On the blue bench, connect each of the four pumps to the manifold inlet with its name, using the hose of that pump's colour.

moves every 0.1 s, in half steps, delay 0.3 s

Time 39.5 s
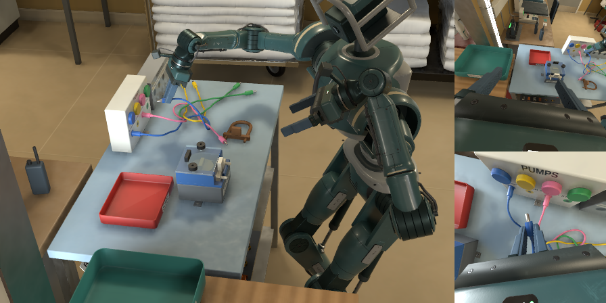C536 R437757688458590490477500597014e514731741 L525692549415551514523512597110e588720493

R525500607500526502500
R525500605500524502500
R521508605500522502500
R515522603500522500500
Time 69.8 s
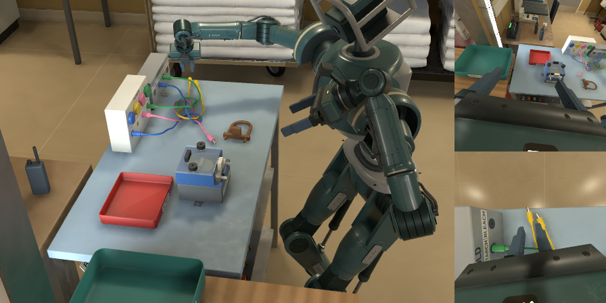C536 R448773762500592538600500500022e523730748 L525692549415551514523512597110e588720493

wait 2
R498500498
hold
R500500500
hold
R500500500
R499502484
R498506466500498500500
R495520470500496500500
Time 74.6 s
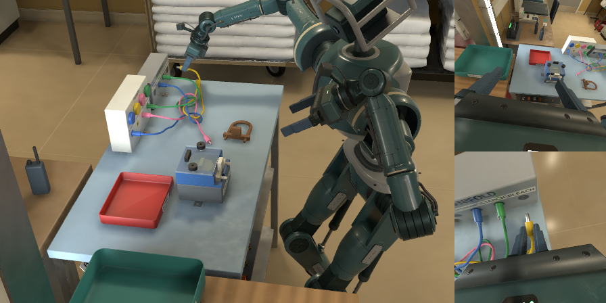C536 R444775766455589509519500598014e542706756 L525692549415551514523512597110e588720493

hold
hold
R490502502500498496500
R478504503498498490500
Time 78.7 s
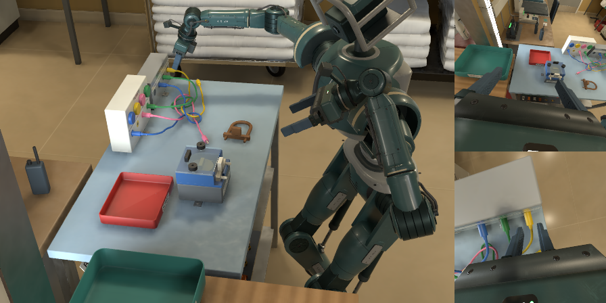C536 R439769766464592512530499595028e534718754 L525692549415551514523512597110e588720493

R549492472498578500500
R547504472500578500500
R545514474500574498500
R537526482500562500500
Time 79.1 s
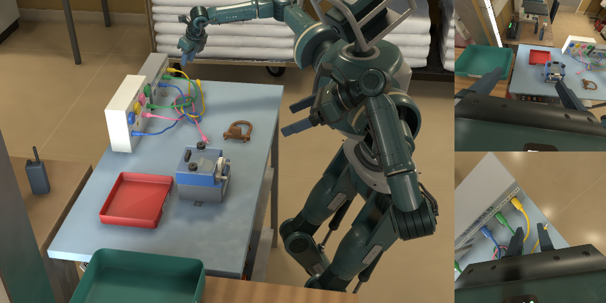C536 R450765761474592528574500567028e539711756 L525692549415551514523512597110e588720493

R524532495500548500500
R512530503500530500500
R504522504498514500500
R500512504498506500500
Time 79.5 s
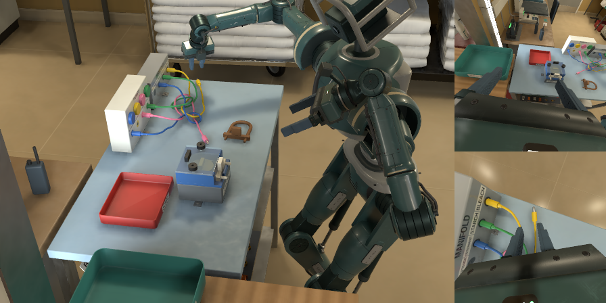C536 R458770757489592537596500528028e537715755 L525692549415551514523512597110e588720493

R500506502
R498504502
R500502502
hold
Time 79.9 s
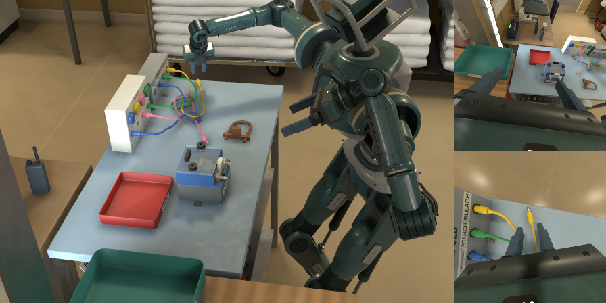C536 R458773758492593537598500521028e536717755 L525692549415551514523512597110e588720493

R500500500
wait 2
R500522508500498500500
R497544516
R497558522500498500500
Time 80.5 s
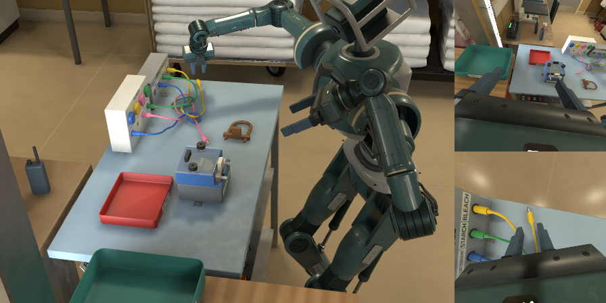C536 R458773758492593537598500521028e536717755 L525692549415551514523512597110e588720493

R497558520500496500500
R497546518
R497532512
R498518506
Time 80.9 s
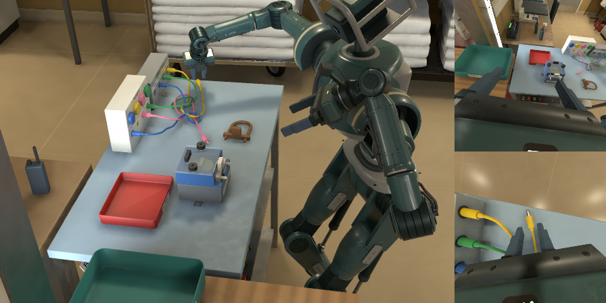C536 R457784762491593536597500523028e535719755 L525692549415551514523512597110e588720493

R500510504
R500506504
R500504502
hold
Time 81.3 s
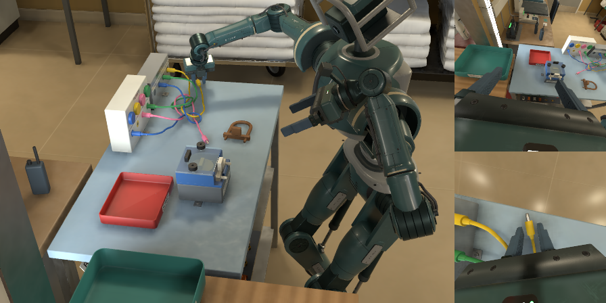C536 R457789764491593536597500524028e535721754 L525692549415551514523512597110e588720493

hold
R500500500500500500472
hold
hold
hold
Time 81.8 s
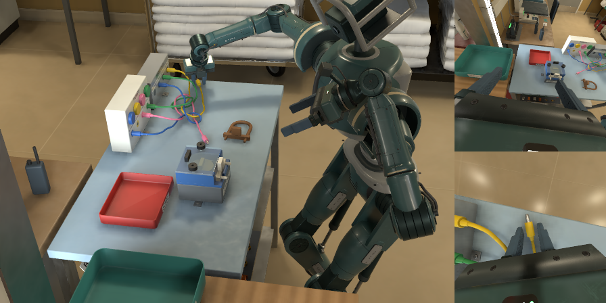C536 R457789764491593537597500524028e534721754 L525692549415551514523512597110e588720493

R500496500
R500478498
R500456494
R501434488502494500500
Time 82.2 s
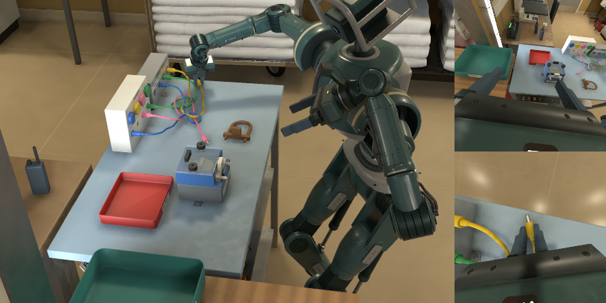C536 R457789764491593536597500524014e534721754 L525692549415551514523512597110e588720493

R497420478502486500500
R492416458502478500500
R485426433502474500500
R478450413502470500500
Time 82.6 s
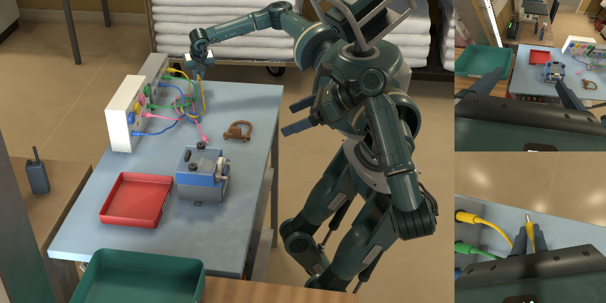C536 R457779763490592537596500527014e536716755 L525692549415551514523512597110e588720493

R473474399502466500500
R471490392502462502500
R471498390502460502500
R471500390502460502500
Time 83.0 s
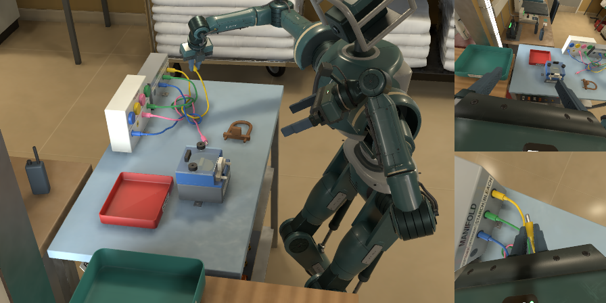C536 R453765747482592536589500545014e533721754 L525692549415551514523512597110e588720493

R469502388502460502500
R469500388500458502500
R471500390500458502500
R471500390502460502500
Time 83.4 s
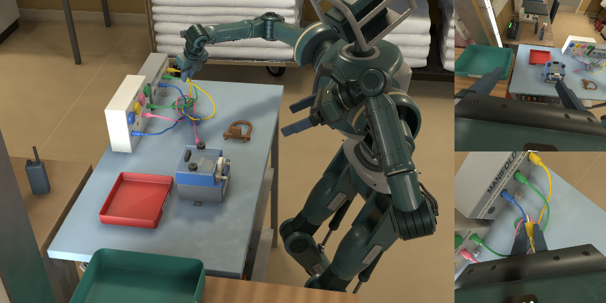C536 R447765724471591531572500569014e523731747 L525692549415551514523512597110e588720493

R471502388502462502500
R471502388500464504500
R469506392500466504500
R463518404500470502500
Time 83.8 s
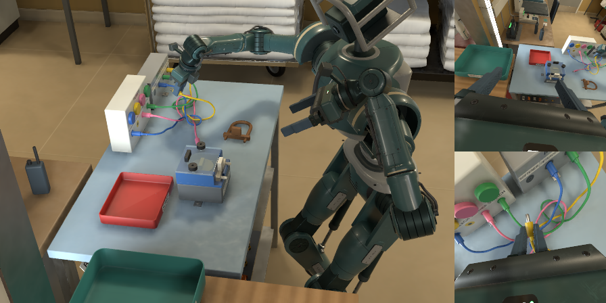C536 R441765701462590522548499588014e512739737 L525692549415551514523512597110e588720493

R458532418500476502500
R461542448498482502500
R467542476498488502500
R478530497
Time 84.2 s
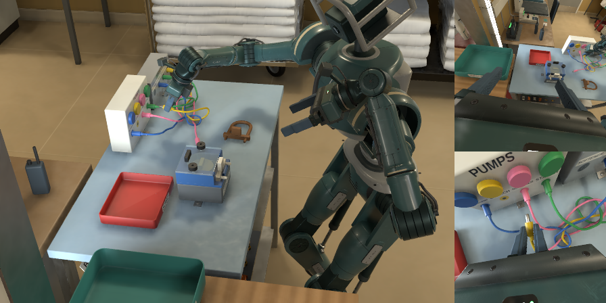C536 R433767679457589513526499596014e503743724 L525692549415551514523512597110e588720493

R486518499
R494510502500500500500
R498506502
R498502502
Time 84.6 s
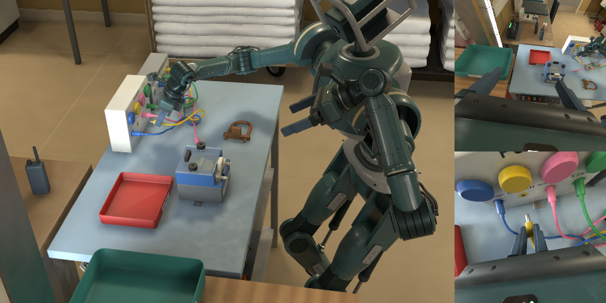C536 R427774674455589509519500598014e502745721 L525692549415551514523512597110e588720493

hold
hold
R500500500
hold
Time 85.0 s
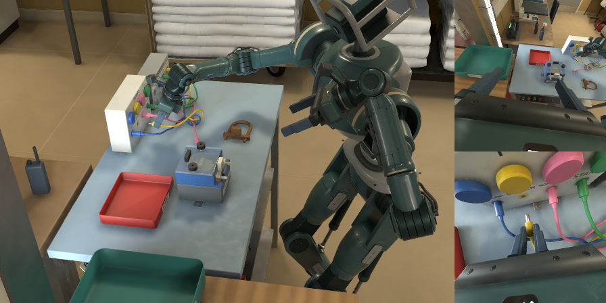C536 R426776674456589509519500598014e502745721 L525692549415551514523512597110e588720493

hold
R490502502498500496500
R478502503498500490500
R470500505497500488500
R472502505496500490500
R474500505498500494500
